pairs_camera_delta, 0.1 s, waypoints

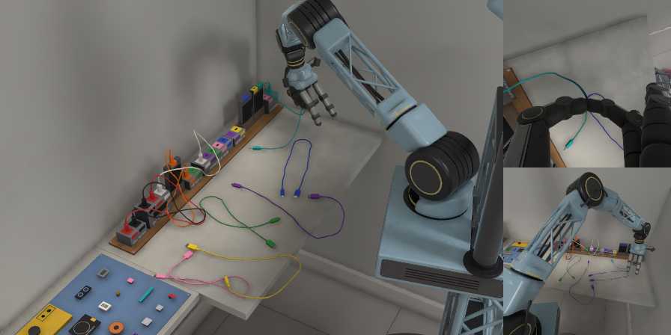R 190 -208 2485, 23 78 59, 60 36 -72, 0, tips 0 -11 157, 30 108 170, 0 6 160, -30 95 176. Base. Camera 2290, -2 -79 -61

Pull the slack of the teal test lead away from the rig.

position x=+23 y=+28 z=+34 rotation rx=+0.2 ry=-0.2 rz=+0.0 thumb thumb_x=+0 thumb_y=+12 thumb_z=-8 index index_x=+0 index_y=+2 index_z=-1 middle middle_x=+0 middle_y=-21 middle_z=-16 ring ring_x=+0 ring_y=+1 ring_z=+0 | base forward=+0 left=+0 turn_left=+0.0
